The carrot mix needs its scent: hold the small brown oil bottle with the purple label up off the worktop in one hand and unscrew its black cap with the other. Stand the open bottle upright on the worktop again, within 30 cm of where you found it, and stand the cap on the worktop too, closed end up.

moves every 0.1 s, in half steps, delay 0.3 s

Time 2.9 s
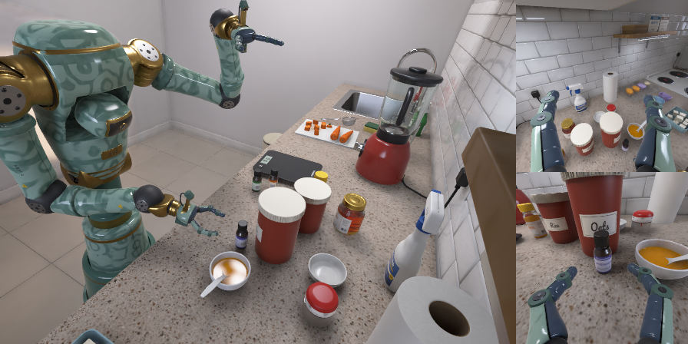C533 R487616370596522485484500401052t500469596i500531597e383613382 L505523407555512417416510446083t500550596i500451597e482572474

hold
R505504498
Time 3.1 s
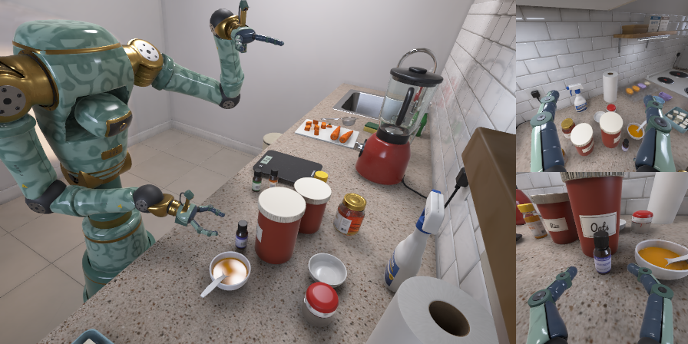C533 R487616370596522485484500401052t500469596i500531597e383613382 L505523407555512417416510446083t500550596i500451597e482572474

R512508497
R522514495
R529518494
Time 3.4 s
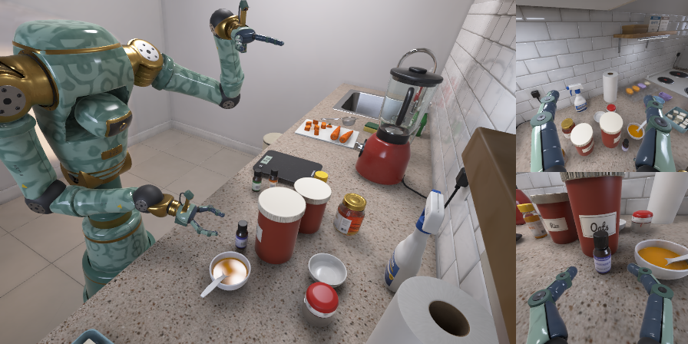C533 R487616370596522485484500401052t500469596i500531597e383613382 L505523407555512417416510446083t500550596i500451597e482572474

R534520494e536502489
R534516494e538500481
